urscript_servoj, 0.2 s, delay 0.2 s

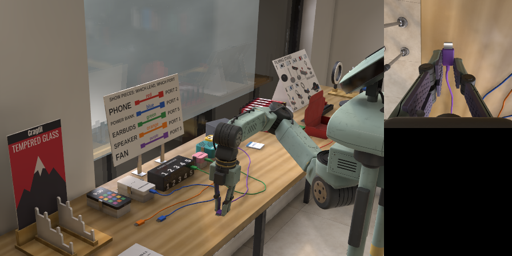R joints 35 107 -68 128 115 -95 1, 513 194 62, 4 2 -100, 99 12 4, 16. Torso joints 568. Base. Camera -202 1342 830, 55 -76 -35, -80 -59 1
servoj([0.6079, 1.8752, -1.1870, 2.2390, 2.0060, -1.6558, 0.0148])
rq_move(221)
set_torso([0.568])
set_base([0.000, 0.000, 0.0000])

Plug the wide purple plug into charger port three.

servoj([0.7520, 1.9132, -1.0907, 2.2947, 1.9116, -1.5946, 0.1734])
rq_move(255)
set_base([0.000, 0.000, 0.0002])
